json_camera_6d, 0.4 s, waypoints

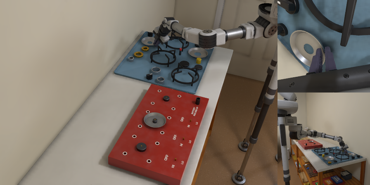R 114 -325 2253, -32 47 82, 54 80 -25, 8. Base. Camera 1164, 4 -78 -62
{"arm": {"position": [0.114, -0.325, 2.253], "rotation": [0.779, -0.367, 0.509, 0.542, 0.802, -0.251], "gripper": 0.008}, "base": [0.000, 0.000, 0.000]}

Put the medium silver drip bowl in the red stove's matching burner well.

{"arm": {"position": [0.114, -0.325, 2.253], "rotation": [0.778, -0.367, 0.509, 0.542, 0.802, -0.250], "gripper": 0.000}, "base": [0.000, 0.000, 0.000]}
